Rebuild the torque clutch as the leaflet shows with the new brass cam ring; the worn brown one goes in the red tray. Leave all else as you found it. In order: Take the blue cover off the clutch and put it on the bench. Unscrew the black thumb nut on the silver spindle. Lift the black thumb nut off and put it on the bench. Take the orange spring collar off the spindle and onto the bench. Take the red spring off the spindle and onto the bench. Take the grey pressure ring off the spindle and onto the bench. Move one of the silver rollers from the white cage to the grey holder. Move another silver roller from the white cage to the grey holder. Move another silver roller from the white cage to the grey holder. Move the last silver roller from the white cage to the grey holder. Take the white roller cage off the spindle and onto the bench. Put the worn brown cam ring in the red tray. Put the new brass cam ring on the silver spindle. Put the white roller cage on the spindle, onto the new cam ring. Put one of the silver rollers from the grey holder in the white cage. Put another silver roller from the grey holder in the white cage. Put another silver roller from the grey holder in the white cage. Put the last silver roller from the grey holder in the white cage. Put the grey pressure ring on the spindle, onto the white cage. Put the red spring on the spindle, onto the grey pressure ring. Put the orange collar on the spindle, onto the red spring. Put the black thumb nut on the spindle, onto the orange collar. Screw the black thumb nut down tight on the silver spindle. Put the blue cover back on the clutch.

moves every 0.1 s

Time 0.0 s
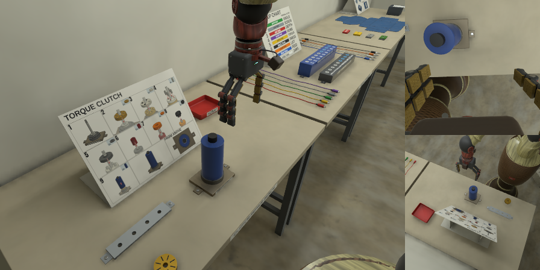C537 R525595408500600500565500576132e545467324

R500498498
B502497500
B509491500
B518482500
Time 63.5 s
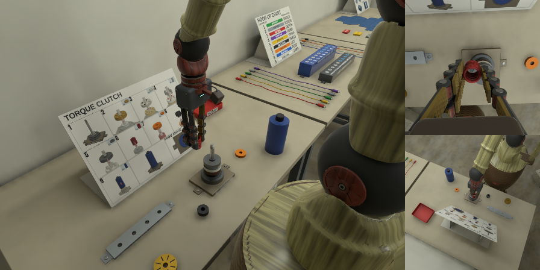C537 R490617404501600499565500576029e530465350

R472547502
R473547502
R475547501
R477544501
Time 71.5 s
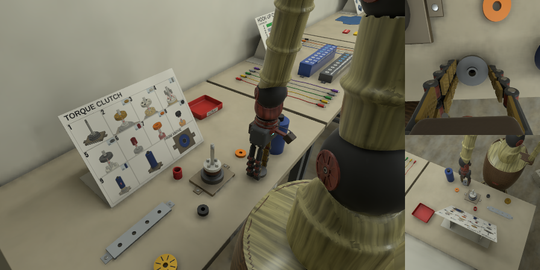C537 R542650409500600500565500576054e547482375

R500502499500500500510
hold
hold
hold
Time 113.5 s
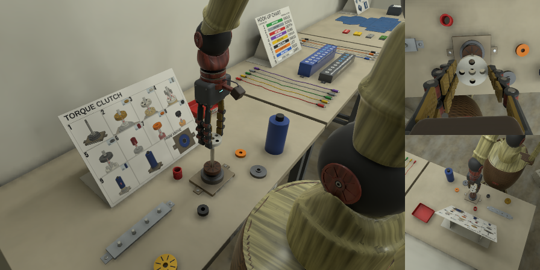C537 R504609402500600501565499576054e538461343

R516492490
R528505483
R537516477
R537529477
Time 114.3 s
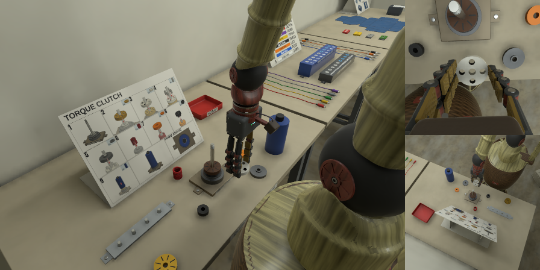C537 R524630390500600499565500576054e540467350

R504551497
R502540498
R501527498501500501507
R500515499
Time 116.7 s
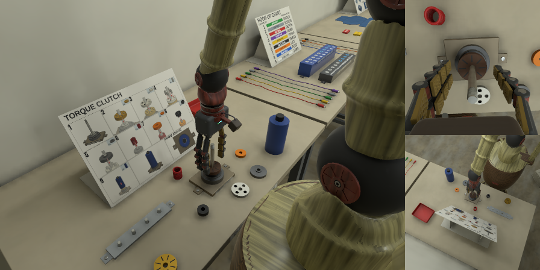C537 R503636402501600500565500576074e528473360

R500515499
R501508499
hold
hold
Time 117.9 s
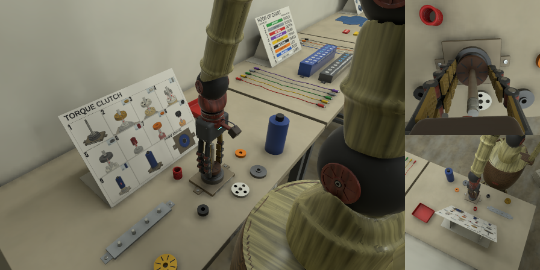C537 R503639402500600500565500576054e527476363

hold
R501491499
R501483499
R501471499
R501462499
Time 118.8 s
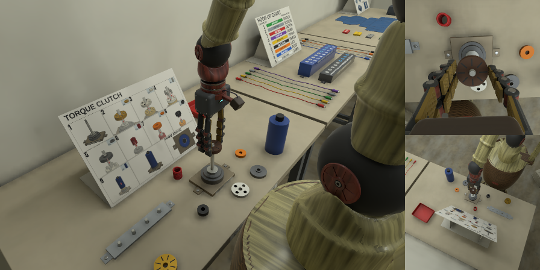C537 R504615402500600501565499576054e536463347

R500452502
R500454507
R499464520
R498476534499501500500
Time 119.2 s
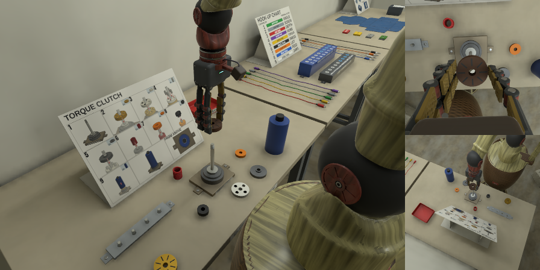C537 R503598406500600501565499576054e541458339

R497490547
R497500554500501500500
R498507555501501500500
R498510554
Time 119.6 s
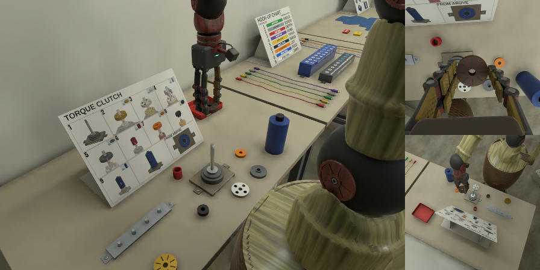C537 R501597427500600498567501575054e536463354

R498513552502501500500
R497514552
R496516552502501500500
R496517552
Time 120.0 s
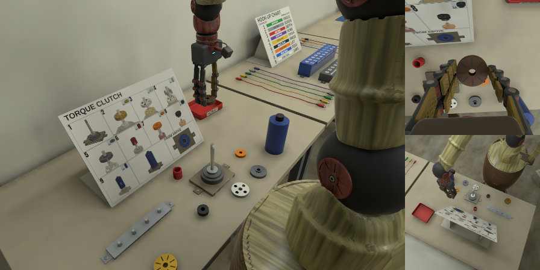C537 R500604450501600499567501574054e532473372

R496519552502501501500
R497519551502501501500
R497520550
R496520550502501500500
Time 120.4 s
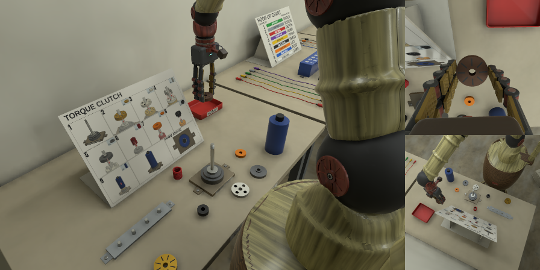C537 R498613472500600499568501573054e528487389

R496521550
R496522550502501500500
R497523549
R497524548501501500500
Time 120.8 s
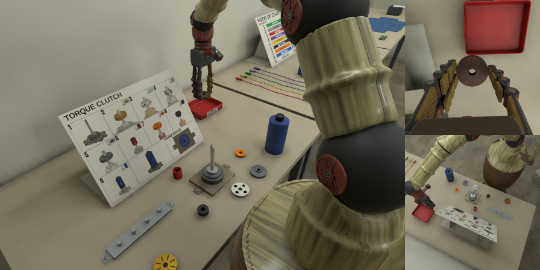C537 R497623494500600499569500572054e526506405

R497524544
R497524538502501501500
R497519526
R498513513
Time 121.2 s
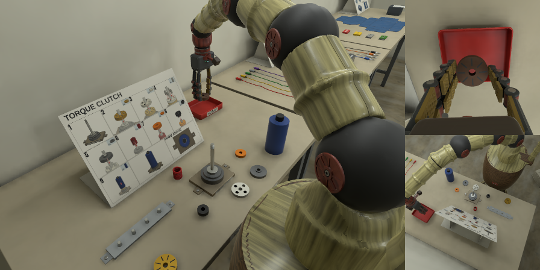C537 R496634510500600499570501571054e525527416

R499504503
R500499499
hold
hold
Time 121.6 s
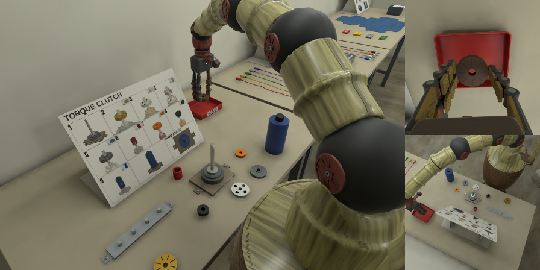C537 R495635511500600500570500571054e524529417

hold
hold
R500496498
R499495497
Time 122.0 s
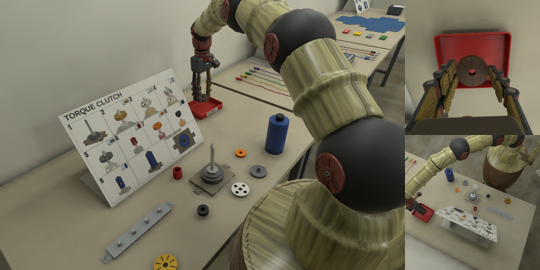C537 R495636512500600500570500571054e524529417

hold
R500497498
hold
hold
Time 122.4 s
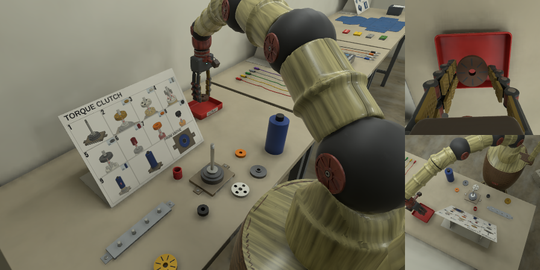C537 R495636511500600500570500571054e524529417

R501501499
R501507500
R501518500
R501525500
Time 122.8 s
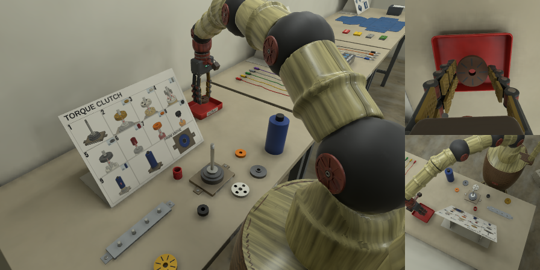C537 R495640512500600500570500571054e524533418

R501525498
R501516498501500500506
R500508498
R500504497500500500514
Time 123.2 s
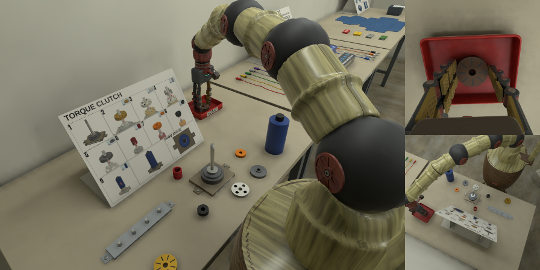C537 R495649512500600500570500571054e524538419

R500501498500500500510
hold
hold
hold
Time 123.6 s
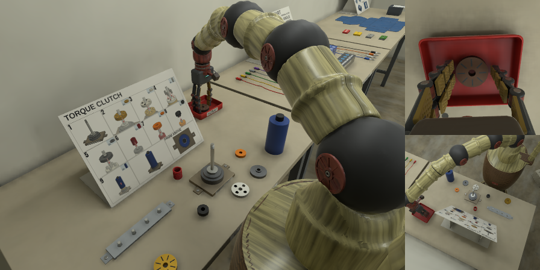C537 R495650512500600500570500571064e524539419

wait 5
R501498497
hold
hold
hold
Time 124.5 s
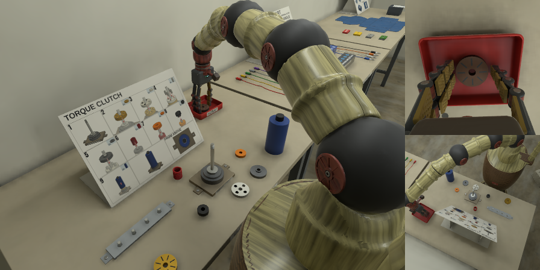C537 R496650512500600500570500571064e524539419

R500491498
R500481498
R501465498
R503453496
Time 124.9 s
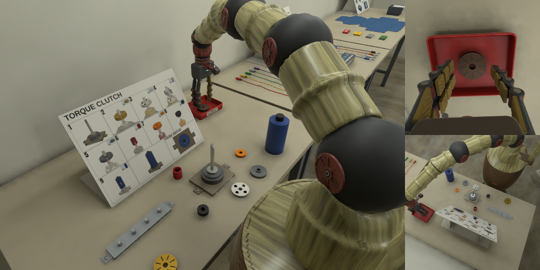C537 R496640512500600501570500571064e524534418

R506444493
R510443486
R512447476
R513452467499500499510
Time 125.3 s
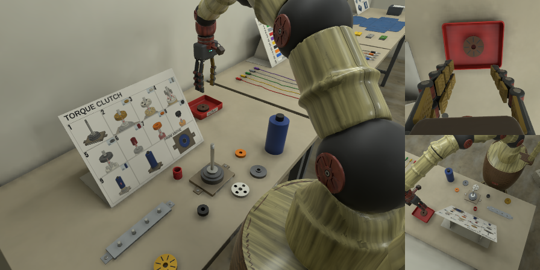C537 R500618505500600501570499571064e527514411

R512459459
R510466453499499500500
R508473447
R506477444
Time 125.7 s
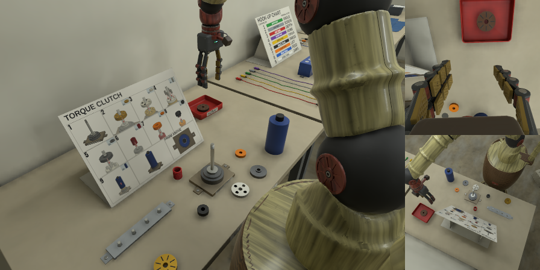C537 R504605485500600501570499572074e531491396

R504482443
R502486442
R501489441498499499500
R500491440
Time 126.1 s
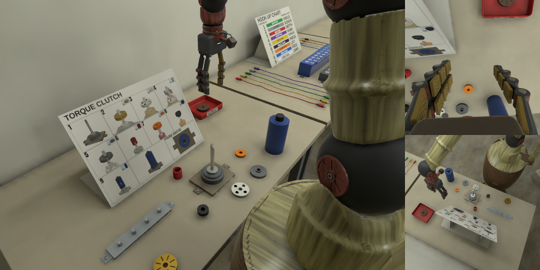C537 R505600461500600501569499572074e533476379

R499493440499499500500
R497495440
R496497440
R495499441
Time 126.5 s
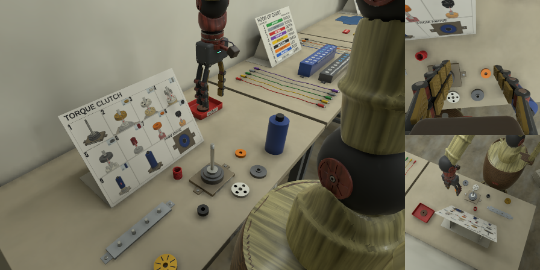C537 R504599437500600501569499573074e536466361

R495500441498499500500
R494501440
R493502440499499500500
R493504441
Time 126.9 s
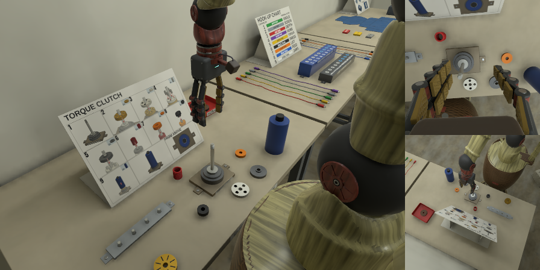C537 R501600412500600501568499574074e538461346

R492505441
R491506442
R490508442498499500500
R489509443
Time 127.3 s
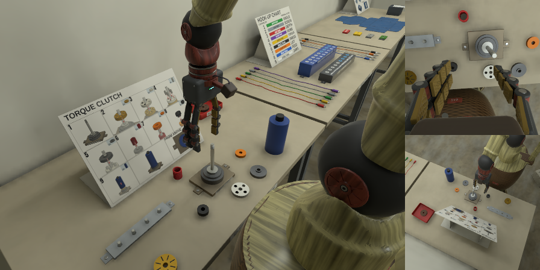C537 R497603388501600501567499574074e541458333

R488510444
R488511444499499501500
R487514444
R486515445
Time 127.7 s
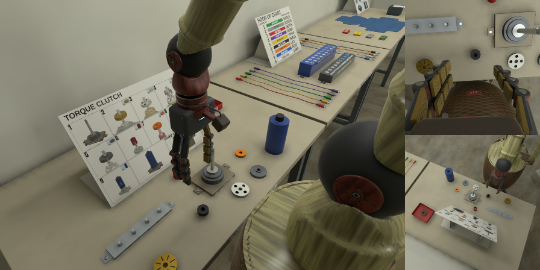C537 R492609365501600502567498575074e542458325

R484517446
R483520447498499501500
R482523450
R481527452
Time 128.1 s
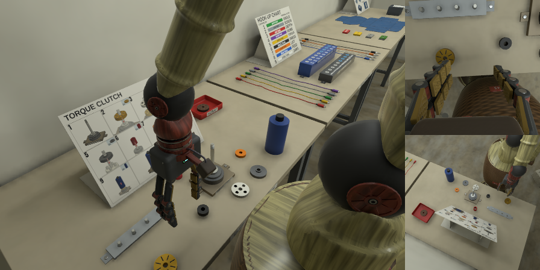C537 R484618343501600502566498575074e536460322

R479532457
R479537463498499501500
R481541474
R485542484
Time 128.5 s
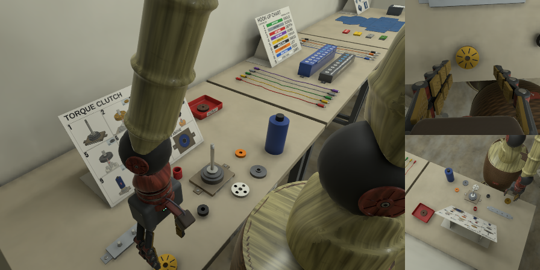C537 R476634330502600501565498576074e518468322

R492534492
R497522497
R500510499
hold
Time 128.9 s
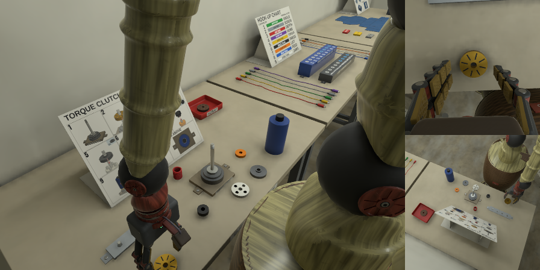C537 R474643329501600500565499576074e507475323

hold
hold
hold
hold
R501499501
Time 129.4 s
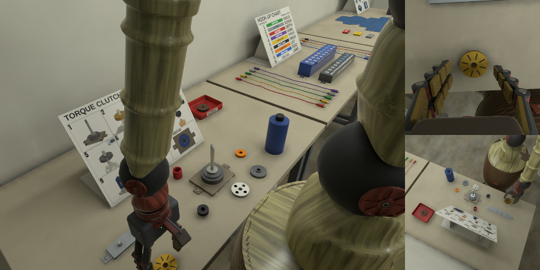C537 R474643329500600500565500576074e507475323

R502500502
hold
hold
hold
R501503501
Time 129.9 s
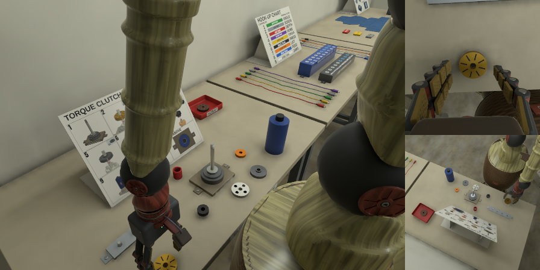C537 R474643329500600500565500576074e507475323

R501509502
R502513502
R501513501500500501487
R501510500
